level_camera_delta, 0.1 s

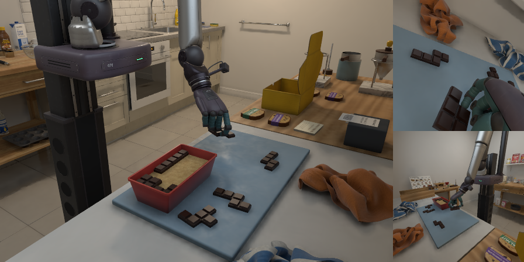R 63 381 847, 3 100 1, 51 -1 -86, 26, tips 16 19 107, 16 75 108, 6 45 63, -10 43 56, -22 42 51. Base. Camera 450, 0 40 92, 100 -1 0

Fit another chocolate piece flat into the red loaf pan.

R479487450500535499485t500506498i501494498m500500500r500500500l501499501 B500500500
